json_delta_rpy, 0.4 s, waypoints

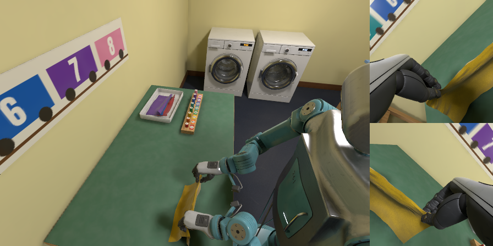R 460 -61 115, 29 0 -96, 96 -3 29, 0, tips 15 35 125, 21 49 125, 4 51 125. L 465 133 115, 29 -1 -96, -96 2 -29, 0, tips 15 -39 125, 23 -50 126, 5 -49 126. Base. Camera 420 374 818, 17 -73 -66, -97 -24 1

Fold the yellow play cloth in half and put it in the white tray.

{"right": {"position": {"x": 32.5, "y": -4.5, "z": 26.3}, "rotation": {"roll": -0.6, "pitch": -4.7, "yaw": 0.0}, "thumb": {"thumb_x": 0.9, "thumb_y": 15.4, "thumb_z": -5.0}, "index": {"index_x": -1.3, "index_y": -8.1, "index_z": -3.6}, "middle": {"middle_x": 0.4, "middle_y": -3.9, "middle_z": -2.0}}, "left": {"position": {"x": 30.9, "y": -4.0, "z": 27.1}, "rotation": {"roll": 0.0, "pitch": -4.2, "yaw": 0.0}, "thumb": {"thumb_x": 1.7, "thumb_y": -17.9, "thumb_z": -6.5}, "index": {"index_x": -2.9, "index_y": 11.2, "index_z": -5.2}, "middle": {"middle_x": 0.1, "middle_y": 4.7, "middle_z": -2.3}}, "base": {"forward": 0.0, "left": -0.3, "turn_left": 0.0}}
